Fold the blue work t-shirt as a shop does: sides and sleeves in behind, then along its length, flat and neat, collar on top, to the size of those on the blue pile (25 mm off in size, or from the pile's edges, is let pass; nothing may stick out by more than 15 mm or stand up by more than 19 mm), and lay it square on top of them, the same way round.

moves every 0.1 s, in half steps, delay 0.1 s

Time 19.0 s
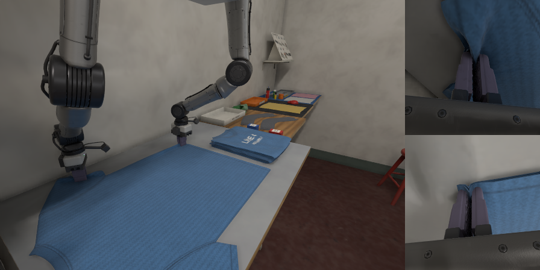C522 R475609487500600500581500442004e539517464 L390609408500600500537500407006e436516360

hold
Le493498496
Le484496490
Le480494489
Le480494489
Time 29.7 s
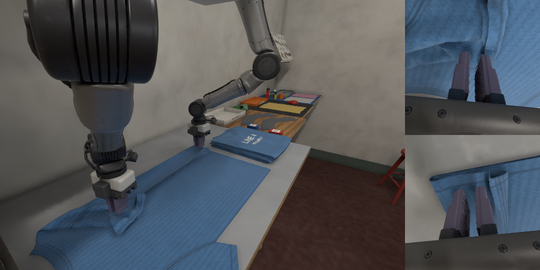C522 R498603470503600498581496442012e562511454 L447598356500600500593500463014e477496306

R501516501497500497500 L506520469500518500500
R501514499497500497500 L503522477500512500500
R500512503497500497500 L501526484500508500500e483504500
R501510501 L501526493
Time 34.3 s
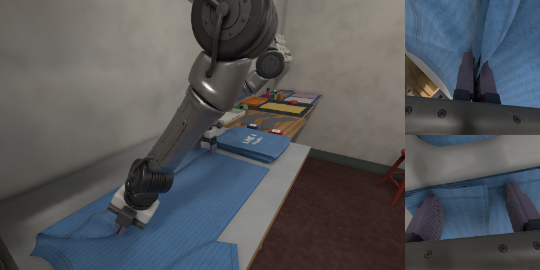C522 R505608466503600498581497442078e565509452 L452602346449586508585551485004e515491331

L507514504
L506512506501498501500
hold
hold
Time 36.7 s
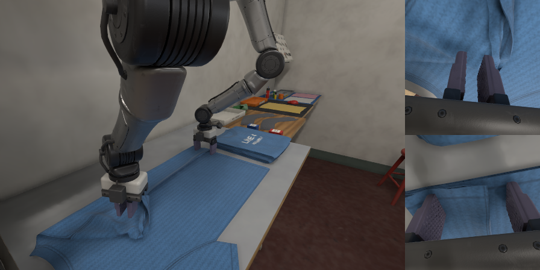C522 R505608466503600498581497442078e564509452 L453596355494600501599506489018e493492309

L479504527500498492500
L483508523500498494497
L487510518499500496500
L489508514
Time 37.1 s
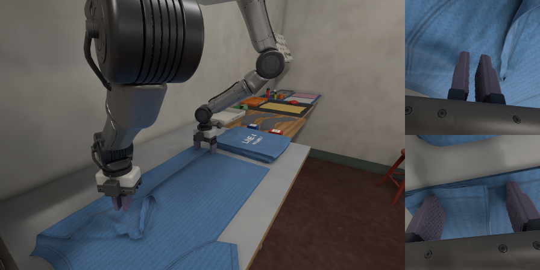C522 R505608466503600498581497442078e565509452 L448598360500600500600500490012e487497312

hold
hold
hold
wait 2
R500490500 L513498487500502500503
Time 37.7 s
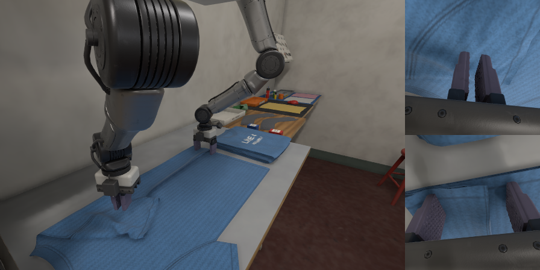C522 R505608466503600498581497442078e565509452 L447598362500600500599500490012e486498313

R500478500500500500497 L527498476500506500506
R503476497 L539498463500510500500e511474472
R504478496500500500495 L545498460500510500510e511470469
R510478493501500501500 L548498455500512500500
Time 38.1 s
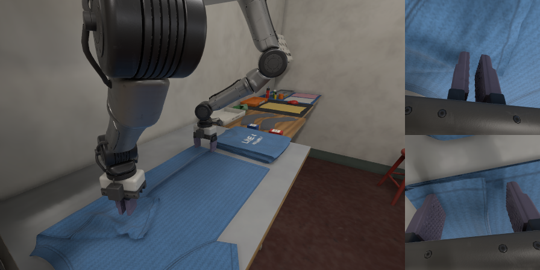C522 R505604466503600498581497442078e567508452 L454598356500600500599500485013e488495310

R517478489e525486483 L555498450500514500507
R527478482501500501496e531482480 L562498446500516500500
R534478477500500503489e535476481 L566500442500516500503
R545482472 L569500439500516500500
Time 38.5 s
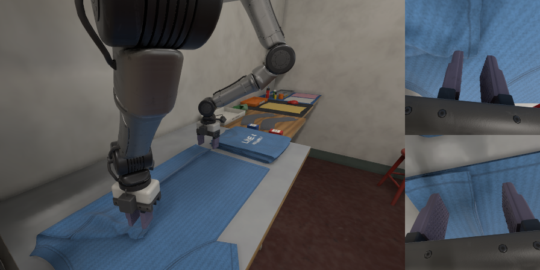C522 R509599463502600499581498442065e572505449 L466598345500600500597500474028e492488303

R554486463501500501493 L573500438500518500503
R563488453 L576500435500518500500e521464479
R571490449500500500493 L575502436500518500500
R576494449 L573502438500518500500
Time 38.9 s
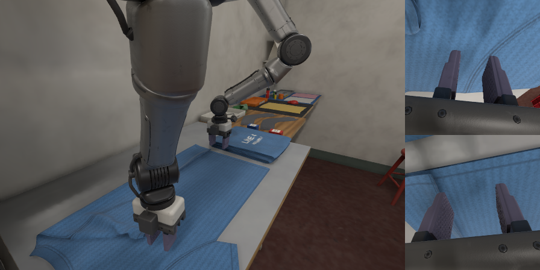C522 R522596454501600500581499442051e582498444 L482598331500600500592500462031e496479298

R579500446501500501494 L570502440500518500504
R580504445e534456463 L568504443500516500500
R579506443500500500495e528458463 L565504446500514500500
R575508447e523464469 L559504452500512500500
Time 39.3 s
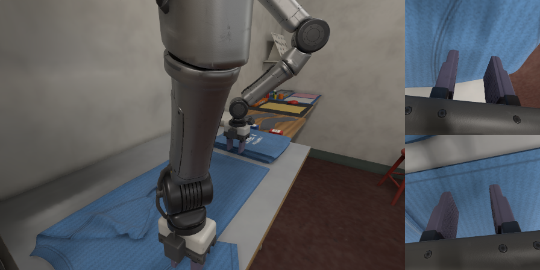C522 R539596442500600500581500442038e591488437 L497598318500600500587500450035e502474298

R571510452500500500497e517468472 L551504457500510500500
R562510457e511474475 L545506463500508500500
R554512463e506480477 L539506469499508499500
R545512469 L532506476
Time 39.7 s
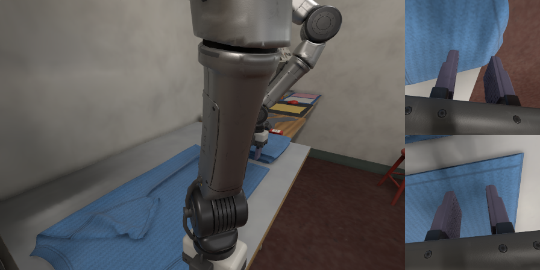C522 R554598432500600500581500442034e594481431 L508600309500600500583500444035e508472300

R537512474 L525504480500502500500
R528510480 L520504483500502500500
R520508486 L517504489
R510506493
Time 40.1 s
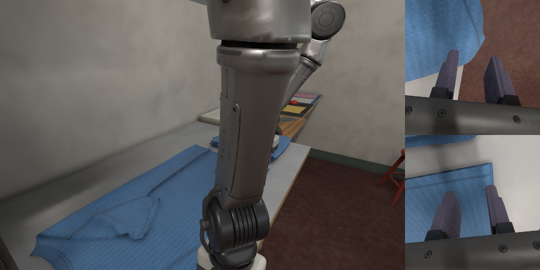C522 R561600427500600500581500442034e594479428 L514600305500600500581499442035e511472303

L501500499
hold
hold
R500504500 L500516500
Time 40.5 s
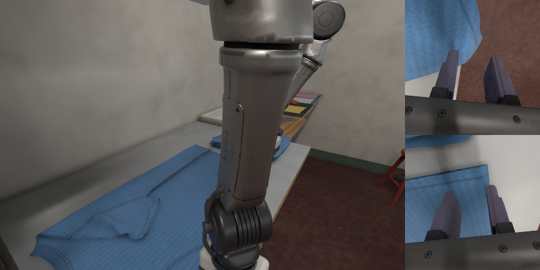C522 R562601426500600500581500442034e594479427 L514601304500600500581500442035e511473304

R499510501 L500530500
R499512501 L499532501
R500512500 L499526501
R501510499 L500520500
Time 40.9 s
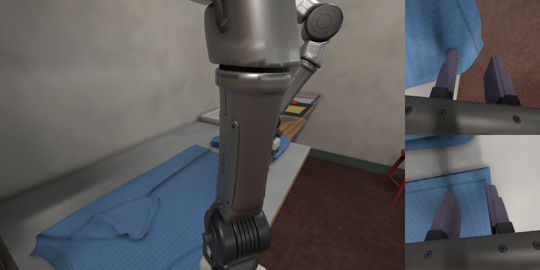C522 R562603427500600500581500442034e593481427 L514606304500600500581500442035e510478307

R499510501 L500514500
R499510501 L500510500
R500510500 L500506500
R500508500 L496504504
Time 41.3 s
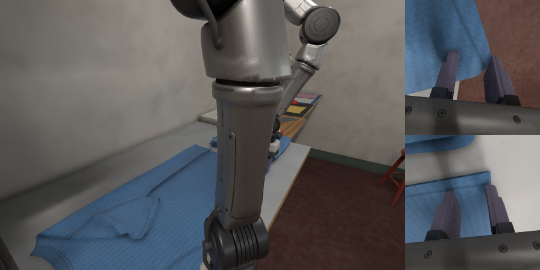C522 R562605427500600500581500442034e592482427 L514609304500600500581500442035e509481310

R500508500 L490504507500500500500
R500508500 L484504510
R499508501 L482504513
R497508503 L480504514
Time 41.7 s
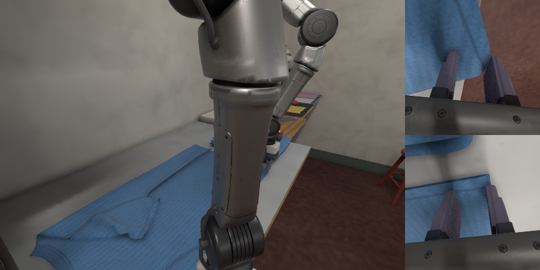C522 R562607426500600500581500442034e590484428 L512609305500600500581500442034e508481309

R499508501 L479504516
R499506501 L477504517
R499506501 L477504517
R499506501500500500497 L479504516
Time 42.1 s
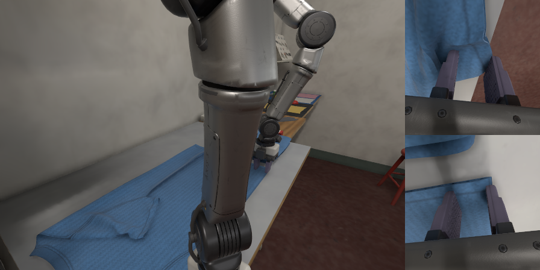C522 R562608426500600500581500442034e589485428 L509609308500600500581500442034e506481307

R500504500 L480504514
L483504514
R501504501 L484504513
hold
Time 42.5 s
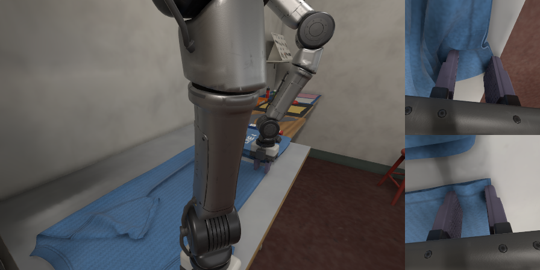C522 R561609426500600500581500442031e589486428 L505609311500600500581499442035e504481306

hold
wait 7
R499504501500500500494 L494504503500500500494
R497504503500500500490 L493504504500500500490
R496504504 L492504506
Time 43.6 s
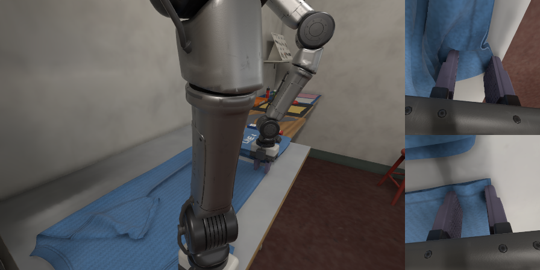C522 R561609426500600500581500442031e589486428 L505609311501600500581499442035e504481305

R493504507499500499490 L492504506500500500490
R493504507 L492504506
R494504506500500500490 L492504506500500500491e492506497
R493504507500500500490 L493506507e493506499
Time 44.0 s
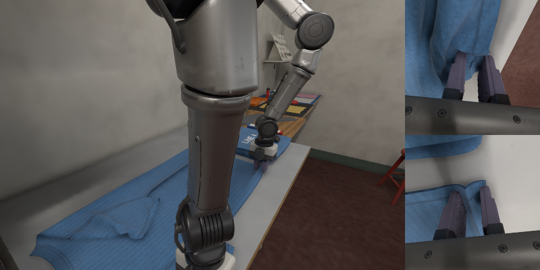C522 R561609427500600500581500442021e589486429 L504609312501600500581499442019e503481305

R493504504500500500494 L493504507501500501497e494506500
R492504506 L492504509
R493504504 L492506506500500500495
R492504506 L490506507
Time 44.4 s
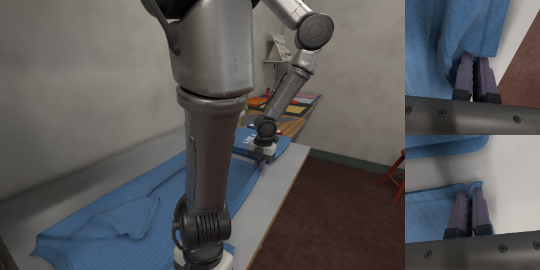C522 R559609428500600500581500442005e589486429 L503609313500600500581500442006e502481304

R492504506
L493506504
R496504504
hold
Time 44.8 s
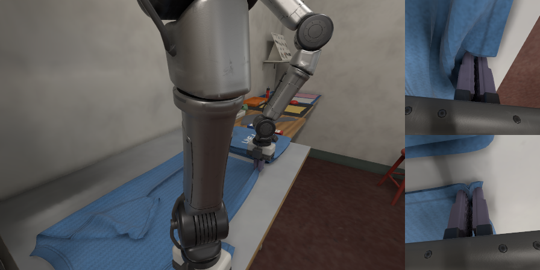C522 R559609428500600500581500442005e589487429 L502609313501600500581499442003e501482303

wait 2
R496496504 L496490504493500499500
R494488506 L499474504486500497500
R494484503 L501464504483500494500
R499482501 L500462503482502493500
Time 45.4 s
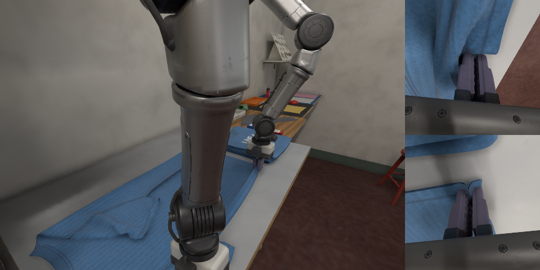C522 R558608429500600500581500442005e590486430 L501606314502600495581496442003e502480302

R496484501 L493460507482502493500
R494484506 L493458510480502492500e494482480
R492482506 L490456513480502492500
R490482507 L486454514482502490500
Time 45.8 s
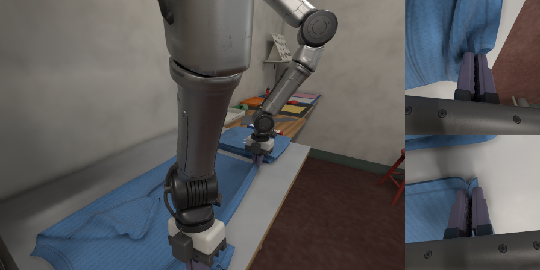C522 R557604430500600500581500442005e592484430 L501597315507598481580483443003e502475298

R489484509 L483454517480502489500
R489484509 L479454518480504489500
R487484510499500499500 L477452523482504490500
R486486511497500497500 L475452523482502490500e492502497
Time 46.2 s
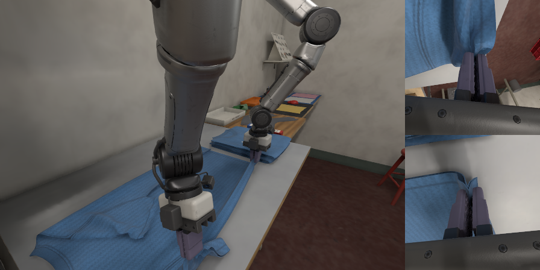C522 R555600431500600500581500442005e594482431 L497587319514593467577469445003e501472296

R482488513497500494500 L470454527483502492500
R482490513494500492500 L462456530484504490500
R483490511491500489500 L458460534487502490500
R483490514491500489500 L452464537487502490500
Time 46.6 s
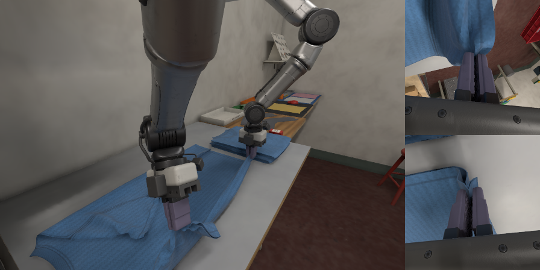C522 R551597434504600497581495442005e594483434 L491576324520587455573456448003e500474296

R480492514490500487500e490518516 L448470538490502490500e476536513
R482492513487500484500 L445476541491502492500e470542516
R479494513487500482500 L442486541493500490500e469546523
R482496516487500482500 L441494543494498492500e468548530
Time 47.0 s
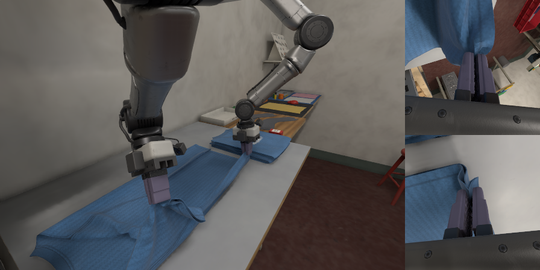C522 R547595437514598489580482443005e593487438 L480569333525582448569448450003e495481298

R480500514487500482500 L438500543497498492500e466550531
R480502514487500482500 L439506541499498493500e463550534
R479504513487500482500 L439512541500498494500
R480504514486500480500 L439518541503496494500
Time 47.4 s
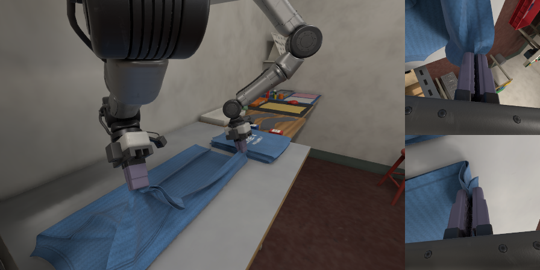C522 R543595440527594480577466445005e587493443 L467569342530579447566442452003e488491305

R480506514487500482500 L442524538504496496500
R483508514487500482500 L445528536504496496500
R484510513489500483500 L446534534506494494500
R483512511490500484500 L449538531507494496500
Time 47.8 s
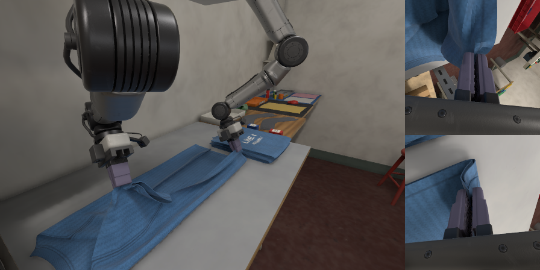C522 R539596443540587471571451450005e579500447 L454574350535579449566441453003e480501314

R484514510491500486500 L455542528507494496500
R486514509491500489500 L458546526507494496500e461526534
R487514510493500490500 L463548523507494496500e461524531
R489514509493500490500 L468550519507494496500
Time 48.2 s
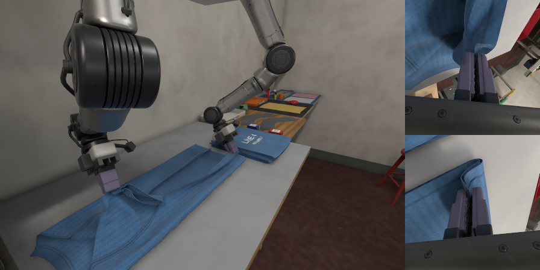C522 R535599445549580465565440453005e571506450 L444583357540580455565441453002e472507322

R492514506494500492500 L472550514507494496500
R493514507497500494500 L477550511506496497500
R493516504497500497500 L483548509506496497500
R494514503497500497500 L486544506506496497500
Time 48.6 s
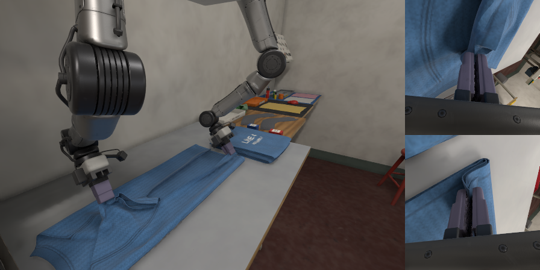C522 R533602447553576462561434456005e565509452 L437594360544580461566441453002e465512330

R497512503 L489542503506496497500
R497512503 L493536501503496497500
L497522503501498499500
hold
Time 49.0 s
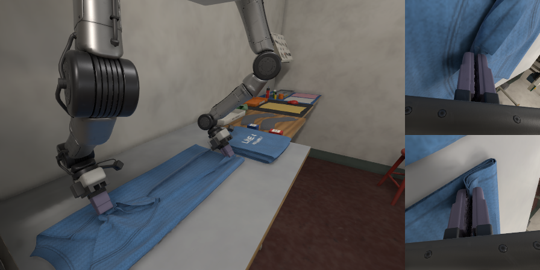C522 R532605447554574461560433457005e562511453 L435603361548581465566441453003e460514335

hold
hold
hold
hold
hold
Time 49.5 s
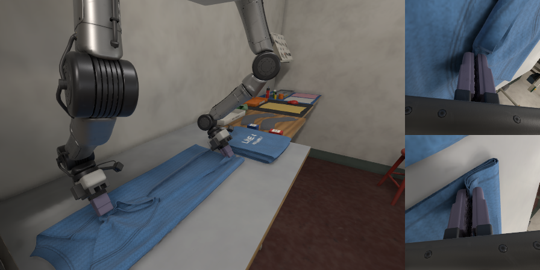C522 R532605447554574461560433457005e561511453 L435604361548581465566441453003e460514336

R499502501506500508508 L499502501506500506510
R497502503511500517513 L496502501510500513515
R499502501514500520500 L497502500510500516500
R496502501516500521517 L497502503510500516514
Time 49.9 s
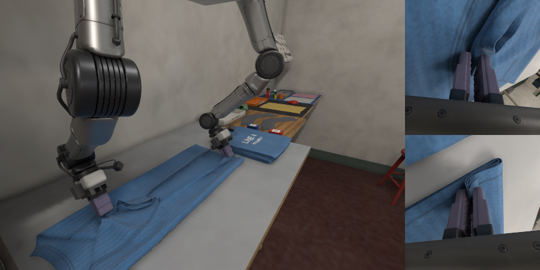C522 R532605448548581465565441453011e564510452 L434604361543585469569447450014e461514334

R494502503516500521500 L494502506511500514500
R496502504516500521500 L494502503511500514500
R496502504516500521500 L494502503510500516500
R494500503514500520500e523484483 L496500504510500516500
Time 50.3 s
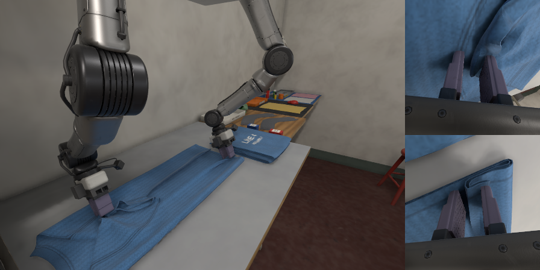C522 R531606448535591476574458447023e571506450 L433605362533591476574460446023e465512331

R492494506511500517500 L494492506510500513500
R490486507509500514503 L493482507509502511503
R489484509509500514500 L494476509510504513500
R492482506510500513500 L497474508511508514500
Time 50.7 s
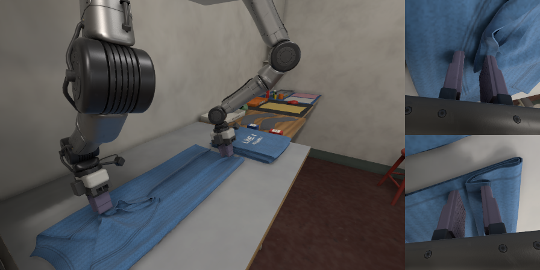C522 R529604450523596483578472444023e575503448 L432602364523596483577471443023e469510327

R494482503510500513500 L506474506513512513500
R496484501510500516497 L513474504513516513497e520478463
R503486497510500516500 L524478501513520513500e521474459
R507488493510500513494 L533482498511524511500
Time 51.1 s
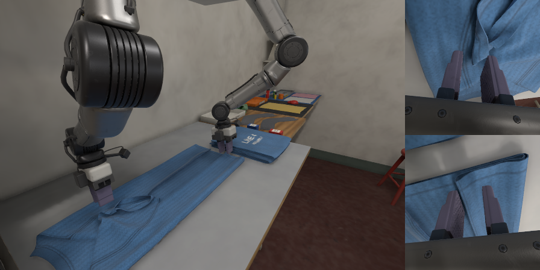C522 R528600451513599491580484442026e580499446 L434596365512599490573484433026e474506321

R511492491510500513500 L541486496510526510500
R513494490509500511497 L544490496510528510494
R516496487506500508500 L551496494510528507500
R516500487504500507497 L552500493507528504497
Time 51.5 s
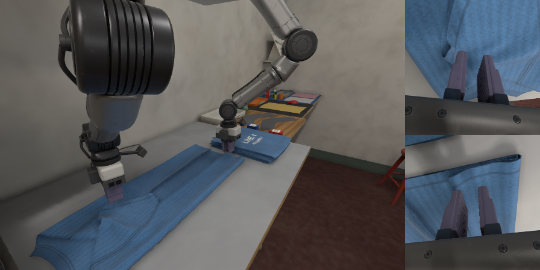C522 R530599448504600497581495442017e585495442 L443594364503600496559495419017e479500313

R516504487503500506500 L549504493504526504500
R516506490503500503500 L547506493503522503500
R514508491501500501500 L542510494501518501500
R511508491501500501500 L537510494501516501500
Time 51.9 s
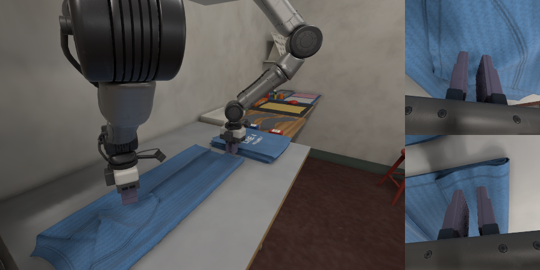C522 R534599446501600500581499442014e587492440 L453595362500600499543499410014e483496308

R507504496 L520506497
R503500497500500500497 L504502499500502500497
R499500501
L501500501
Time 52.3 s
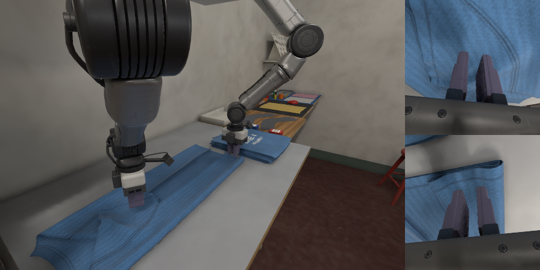C522 R535600445500600500581500442014e588492439 L457596362500600500538500407014e485495308

hold
hold
hold
R499498496500500500503 L514500508500494500503
R499496493500500500507 L531498520500490500507e526502514
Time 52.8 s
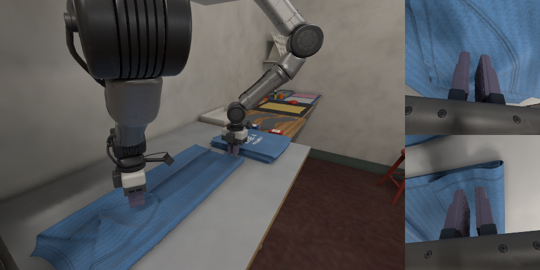C522 R535600445500600500581500442011e588492439 L457596362500600500538500407011e485495308

R501494490 L544498530500486500500
R500492489500500500511 L547498532500484500505
R499490487 L554496537500480500500
R499490487500500500509 L558496538500480500505
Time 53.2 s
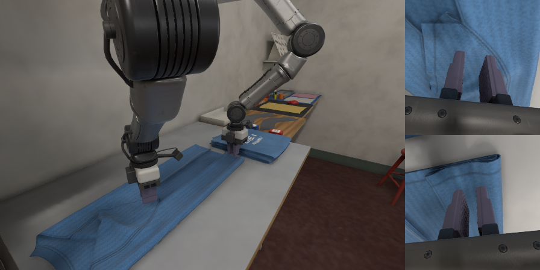C522 R535599443500600500581500442018e588491438 L465595367500600500547500412022e493495313

R499490484 L564496541500478500500
R497492483500500500504 L564496544500478500504e558488546
R496492484 L565496542500478500500e555486549
R496490484500500500504 L565498542500478500505e557484551
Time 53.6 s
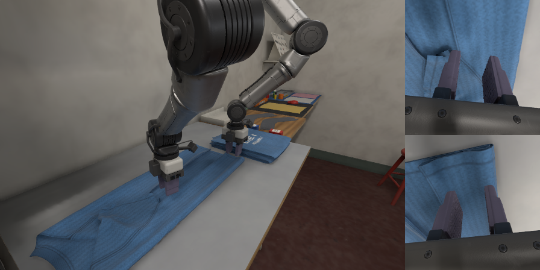C522 R534597440500600500581500442031e588490435 L479595376500600500561500421031e506493323

R499490484 L565498542500478500500e554484551
R500490486500500500504 L561496541500478500503
R499492487 L554496537500480500500
R497492489500500500503 L551498534500482500503e527486532
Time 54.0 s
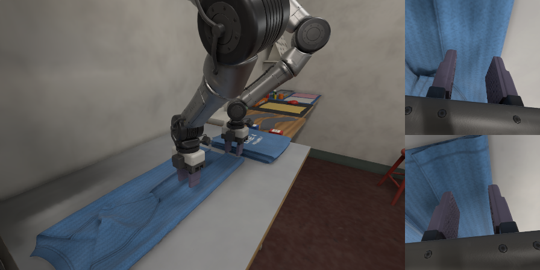C522 R534595437500600500581500442039e589488433 L493594385500600500573500432039e518490334

R497494489 L543498528500484500500e509496514
R499496490 L534498523500488500500e500500506
R499498496 L520498514e500502503
hold
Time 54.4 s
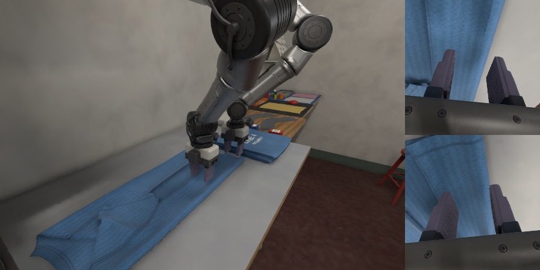C522 R533594434500600500581500442042e589487431 L502593391500600499581500441042e522488339

R500500500
hold
hold
hold
Le494504494
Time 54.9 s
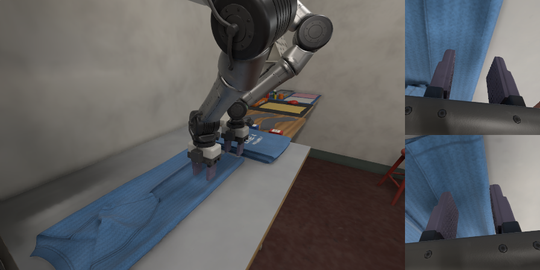C522 R533593434500600500581500442042e589487431 L503593392500600500581500441042e522488339

Le484510485
hold
hold
hold
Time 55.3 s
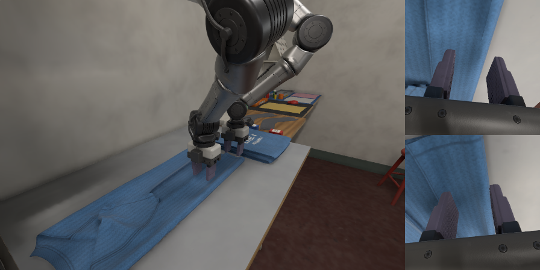C522 R533593434500600500581500442042e589487431 L503593392500600500581500441042e520489337

hold
hold
hold
B500500505
B500500512
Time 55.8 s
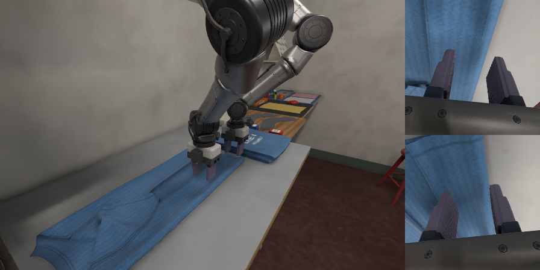C522 R533593434500600500581500442042e589487431 L503593392500600500581500442042e520489337

B500500520
B500500526
B500500532
B500500538
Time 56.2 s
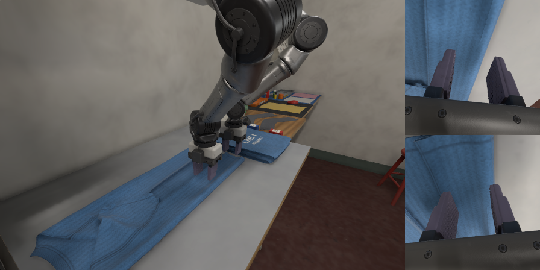C522 R531593436500600500585500447042e587487435 L504593392500600500585500447042e523489338

B500500545
B500500551
B500500556
B500500561
